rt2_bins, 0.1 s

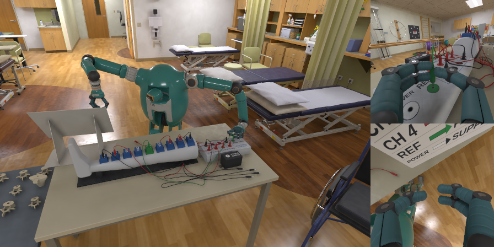R 370 -342 259, -1 2 -100, 0 -100 -2, 19, tips 0 -18 130, 12 17 131, -12 18 130. L 269 579 102, 93 -36 4, -36 -93 -10, 2, tips 0 11 129, 12 -8 131, -12 -9 131. Base. Camera 1587 462 912, -86 -15 -49, -18 98 2

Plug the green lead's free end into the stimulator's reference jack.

0 128 128 128 128 128 128 217 128 128 128 128 128 128 128 128 128 129 128 126 128 128 128 255 128 127 127 128 129 127 128 129 128 128 128 128
